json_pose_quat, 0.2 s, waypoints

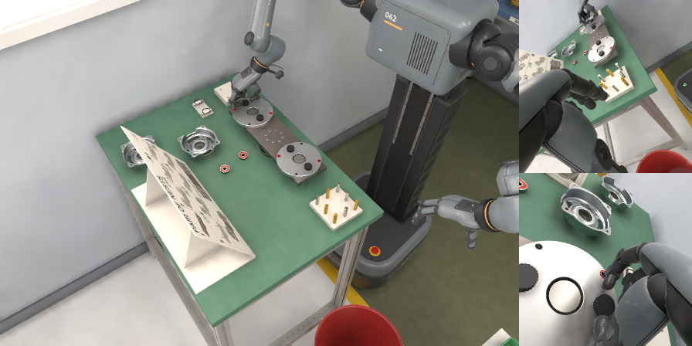R 383 -406 63, 0 -1 -100, 91 -41 0, 19, tips 17 22 107, 26 71 109, 6 44 75, -13 40 66. L 449 380 242, 0 0 -100, 0 100 0, 96, tips 17 13 122, 29 -106 123, 6 -107 125, -18 -107 121. Base. Camera 1109 502 1124, -41 -47 -78, -74 68 -3
{"right": {"position": [0.383, -0.406, 0.063], "rotation": [0.004, 0.840, 0.543, -0.005], "gripper": 0.019, "thumb": [0.017, 0.022, 0.107], "index": [0.026, 0.071, 0.109], "middle": [0.006, 0.044, 0.075], "ring": [-0.013, 0.040, 0.066]}, "left": {"position": [0.449, 0.380, 0.242], "rotation": [0.000, 0.002, -1.000, 0.001], "gripper": 0.096, "thumb": [0.017, 0.013, 0.122], "index": [0.029, -0.106, 0.123], "middle": [0.006, -0.107, 0.125], "ring": [-0.018, -0.107, 0.121]}, "base": [0.000, 0.000, 0.000]}

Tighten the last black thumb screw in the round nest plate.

{"right": {"position": [0.385, -0.408, 0.063], "rotation": [0.003, 0.781, 0.624, -0.001], "thumb": [0.017, 0.021, 0.107], "middle": [0.006, 0.044, 0.074]}}
